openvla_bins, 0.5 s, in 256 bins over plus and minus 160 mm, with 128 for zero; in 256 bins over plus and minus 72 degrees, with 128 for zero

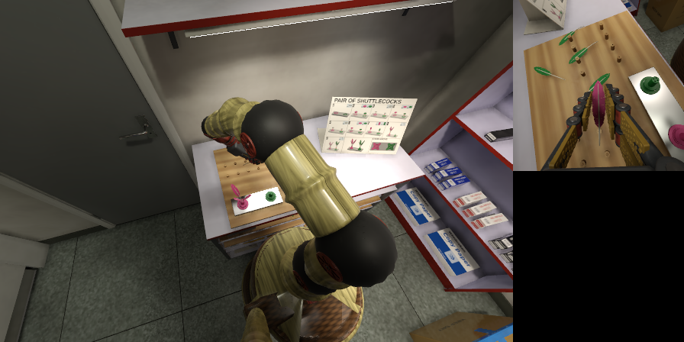R 10 -60 902, 61 36 71, -3 90 -43, 22. Camera 898, 0 -52 -85

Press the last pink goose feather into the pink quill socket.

101 165 58 137 128 56 32
